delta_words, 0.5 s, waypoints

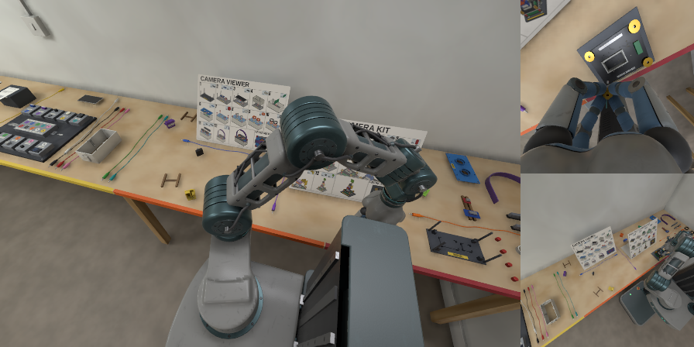R 338 646 319, 0 100 0, -2 0 -100, 13, tips 0 -15 157, 16 0 157, 0 17 157, -16 0 157. Base. Head -74 50. Camera 752, 0 77 64, 100 0 0

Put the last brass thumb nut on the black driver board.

R left 1 down 23 near 2 tipaway 0 close 13t500504498i492503496m500491496r508503496
